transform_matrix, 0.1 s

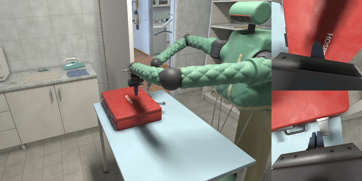R 558 -517 131, 34 6 -94, 17 -99 0, 4. L 708 -321 164, 0 0 -100, 99 16 0, 0. Base. Camera 957 1034 808, -16 -90 -41, -98 20 -4
right matrix: 0.926 0.168 0.339 0.558 0.158 -0.986 0.058 -0.517 0.344 -0.001 -0.939 0.131; gripper: 0.004
left matrix: -0.165 0.986 -0.005 0.708 0.986 0.165 0.002 -0.321 0.002 -0.005 -1.000 0.164; gripper: 0.000
base: 0.000 0.000 0.000

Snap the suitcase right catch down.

right matrix: 0.925 0.168 0.340 0.560 0.158 -0.986 0.058 -0.540 0.345 0.000 -0.939 0.124; gripper: 0.000
left matrix: -0.166 0.986 0.000 0.717 0.986 0.166 -0.002 -0.358 -0.002 0.000 -1.000 0.149
